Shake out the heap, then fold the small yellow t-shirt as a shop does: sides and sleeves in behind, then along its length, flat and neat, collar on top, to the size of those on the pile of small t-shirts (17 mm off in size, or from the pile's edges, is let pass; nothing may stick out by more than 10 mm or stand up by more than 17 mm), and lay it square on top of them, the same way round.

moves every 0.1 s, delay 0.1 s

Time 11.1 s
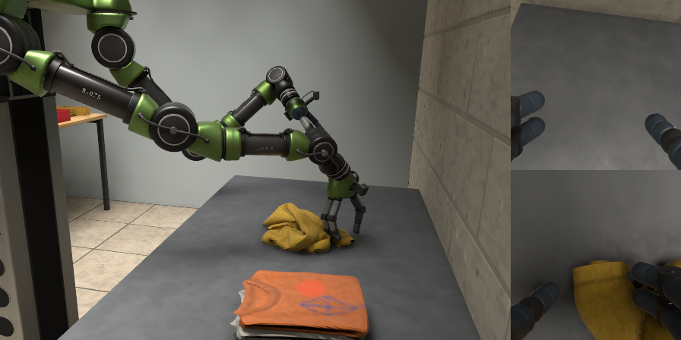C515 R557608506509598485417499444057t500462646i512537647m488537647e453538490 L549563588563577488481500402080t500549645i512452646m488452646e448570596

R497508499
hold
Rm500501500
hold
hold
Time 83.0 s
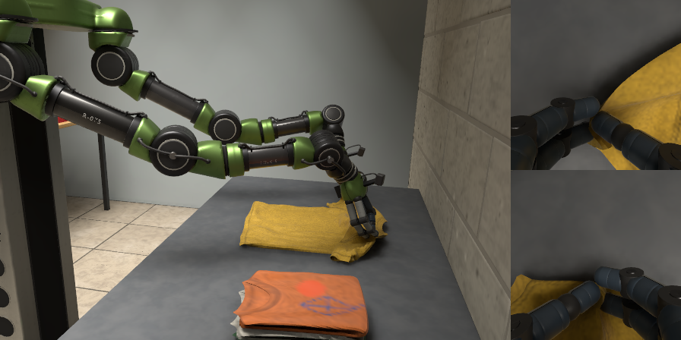C515 R570603495538588471446495416000t500495642i512508645m488508644e453551485 L574604580537593500465513407000t500505642i512494645m488493645e473555590

R507501494497496494500 L502503502
R509502494496494492500 L503504502
R509503494495493490500 L503505503
R509505494495492489500 L502506502
R508507494495492489500 L502508502
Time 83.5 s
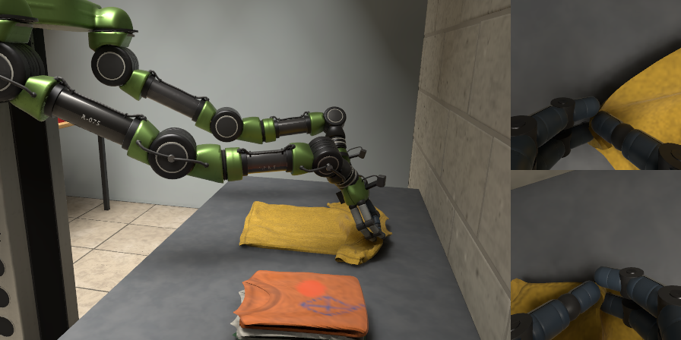C515 R574604493549581470453496412000t500495642i512508645m488508644e452553484 L576606581537593500465513407000t500505642i512494645m488493645e474552590

R506510495496493491500 L502507502
R504511496496494492500 L501507502
R502510497497495493500 L500506501
R500509498498496494500 L499505501
R499506498
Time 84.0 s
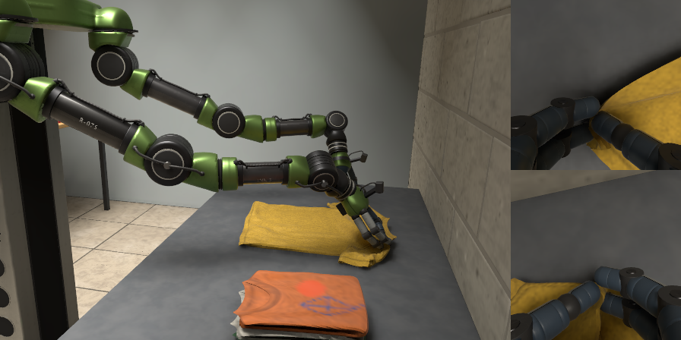C515 R577608492559575470459496409000t500495642i512508645m488508644e451556483 L577609582537593500465513407000t500505642i512494645m488493645e475550591

hold
hold
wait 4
L497498499
hold
hold
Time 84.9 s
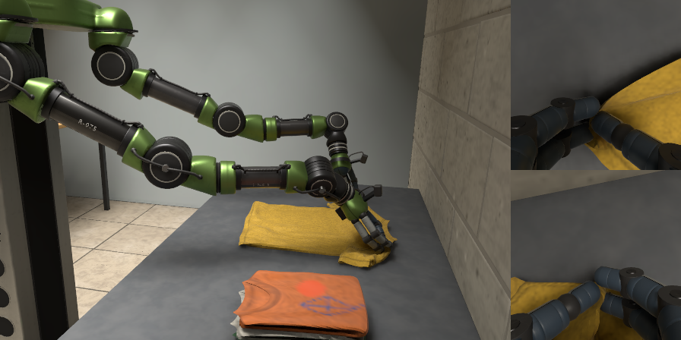C515 R577609491562573471461496408000t500495642i512508645m488508644e450557483 L577610582537593500465513407000t500505642i512494645m488493645e476549591

L497498499
hold
hold
hold
Rt500512494i500489495m500490496
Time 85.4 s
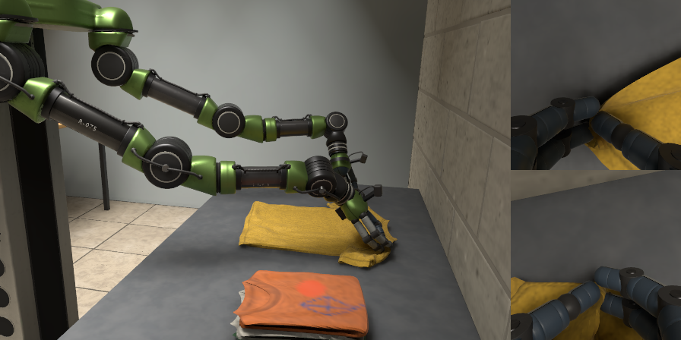C515 R577609491562573471461496408000t500494642i512508645m488508644e450557483 L577610582537593500465513407000t500505642i512494645m488493645e476550591

Rt500508496i500492497m500493497
Rt500507497i500493498m500494498
Rt500504499i500496499m500496499
Rt500495502i500503501m500503501
Rt500490503i500508502m500507502
Rt500489503i500509502m500508502
Ri500506501m500505501
Rt500497500
hold
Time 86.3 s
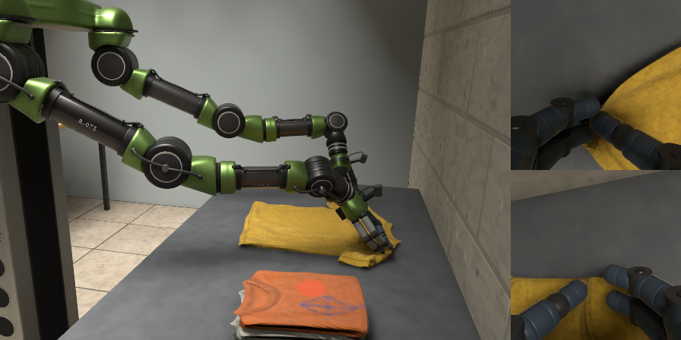C515 R577609491562573471461496408015t500484646i512515647m488515647e450557483 L577610582537593500465513407000t500505642i512494645m488493645e476550591

Rt500497500i500503500m500503500
hold
Rt500498500
hold
Rt500497500i500503500m500503500
hold
Rt500498500
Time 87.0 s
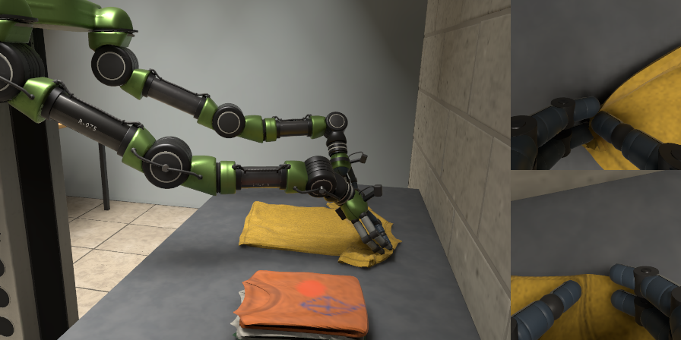C515 R577609491562573471461496408024t500479646i512520647m488520647e450557483 L577610582537593500465513407000t500505642i512494645m488493645e476550591

hold
Rt500497500i500503500m500503500
hold
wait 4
R497494499m500501500
R495489500t500499500i500501500m500502500
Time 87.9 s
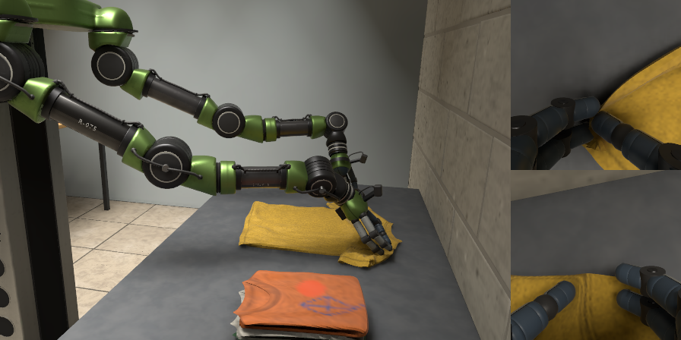C515 R577609491562573471461496408032t500475646i512524647m488524647e450557483 L577610582537593500465513407000t500505642i512494645m488493645e476550591

R493482499
R490476498t500498500i500502500m500502500
R487473497501499502500
R485471495501499504500
R483473492502498506500
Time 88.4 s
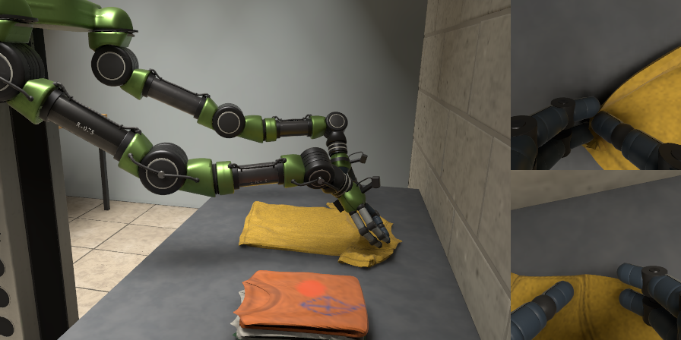C515 R575603491562573471461497408035t500473646i512525647m488526647e447561483 L577610582537593500465513407000t500505642i512494645m488493645e476550591

R483473489503498507500
R481475486504497508500
R480476483505497509500
R479477478505497510500
R479478475505497510500t500499500i500501500m500501500
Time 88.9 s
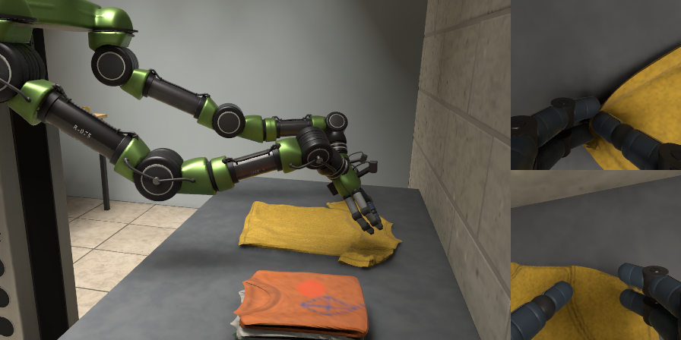C515 R569593487555580476464497407036t500473646i512526647m488526647e446564479 L577610582537593500465513407000t500505642i512494645m488493645e476550591

R478480471504497510500
R476482468504497509500
R474484465504497509500
R474487463504497509500t500499500i500501500m500501500
R475490462504497509500
